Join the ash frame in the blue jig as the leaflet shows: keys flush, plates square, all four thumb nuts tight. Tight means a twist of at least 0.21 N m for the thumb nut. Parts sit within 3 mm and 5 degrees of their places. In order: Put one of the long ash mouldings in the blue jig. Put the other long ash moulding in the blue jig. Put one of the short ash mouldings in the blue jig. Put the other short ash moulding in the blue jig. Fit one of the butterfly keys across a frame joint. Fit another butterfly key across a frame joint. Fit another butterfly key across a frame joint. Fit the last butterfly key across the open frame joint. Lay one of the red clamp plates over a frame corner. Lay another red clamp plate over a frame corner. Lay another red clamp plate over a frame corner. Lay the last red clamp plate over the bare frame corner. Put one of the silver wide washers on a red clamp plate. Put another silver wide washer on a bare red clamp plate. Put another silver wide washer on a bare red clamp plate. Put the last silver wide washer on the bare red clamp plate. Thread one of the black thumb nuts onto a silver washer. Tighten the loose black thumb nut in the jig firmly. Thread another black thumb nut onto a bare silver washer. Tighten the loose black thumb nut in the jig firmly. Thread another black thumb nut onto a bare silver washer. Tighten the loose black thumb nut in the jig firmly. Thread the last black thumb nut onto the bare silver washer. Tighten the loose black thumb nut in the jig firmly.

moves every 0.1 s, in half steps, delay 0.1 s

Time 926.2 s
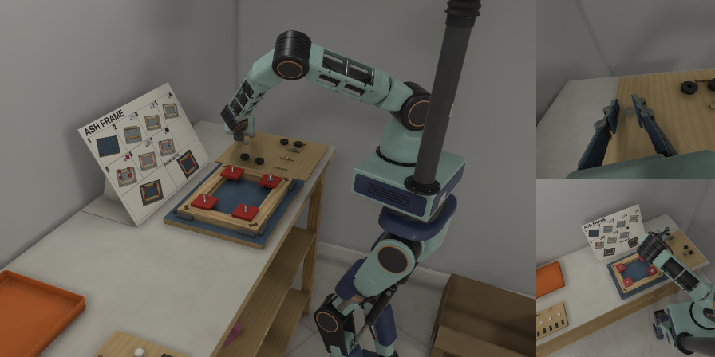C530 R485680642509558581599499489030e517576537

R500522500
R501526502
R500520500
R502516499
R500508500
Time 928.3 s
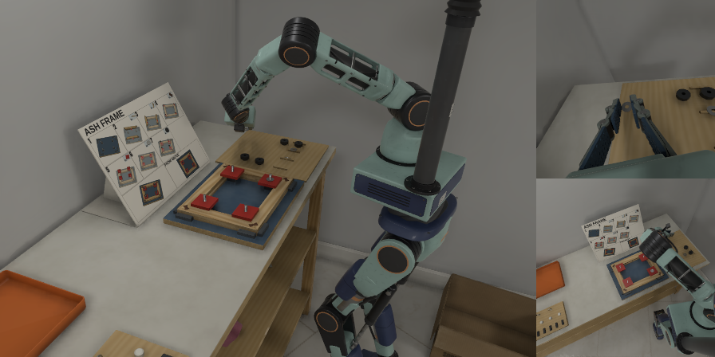C530 R485668638508559581599500490022e522565535

R488482403
R489496401
R486502400e517496447
R486502400e516498450
R487502401e517498456
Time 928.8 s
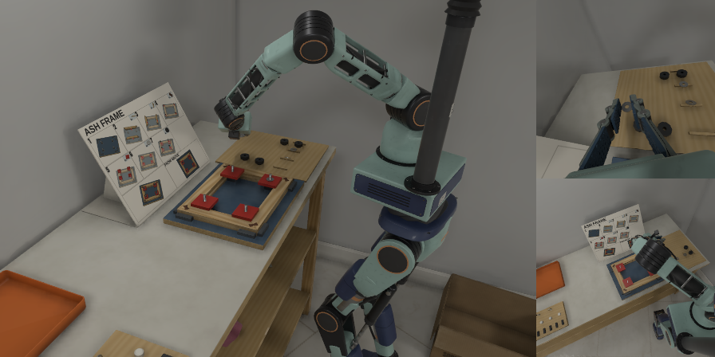C530 R482666610509558581599500489022e528562521

R487502401e516498461
R487502401e517500463
R487502401e515502463
R490504413e510506468
R492508428e506510474
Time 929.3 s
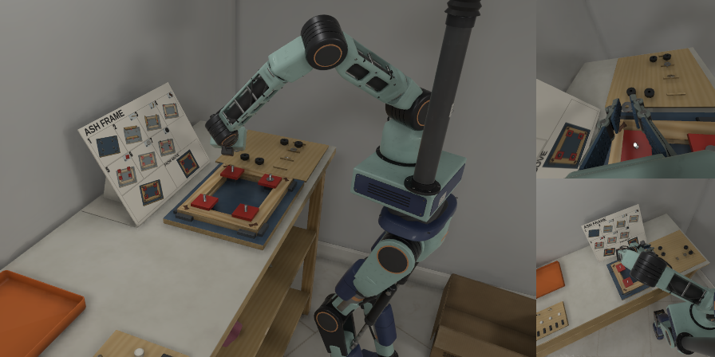C530 R479666583509558581599500489022e533562510

R493516451498500501500e502514480
R494520466498500501500e498516486
R497514482
R500506494
hold
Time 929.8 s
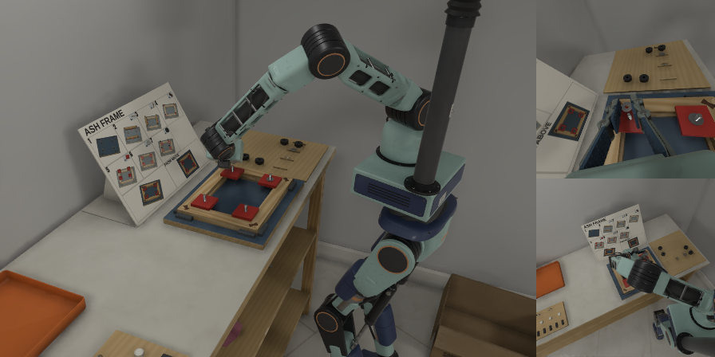C530 R478669575509558581599500489022e533565507

hold
R498502490
R497502482
R497504482
R500504489
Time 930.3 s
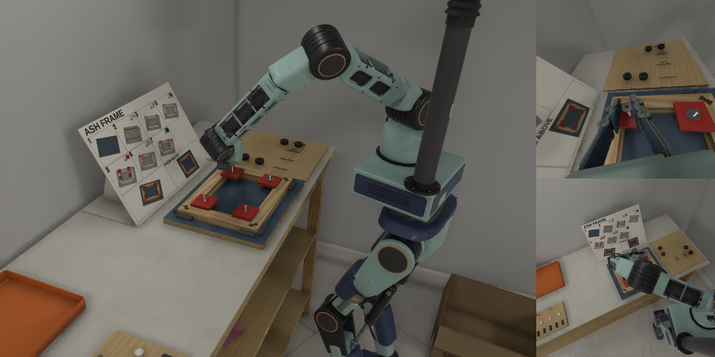C530 R478670572509558581599500489022e533566506

R500504496
hold
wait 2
R500502500
R500504500
R500508500
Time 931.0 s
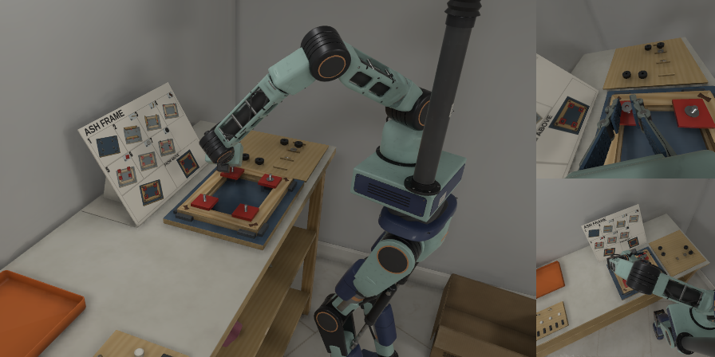C530 R478671571509558581599500489022e533567506

R500508500
hold
R500502500
hold
hold
R500512500
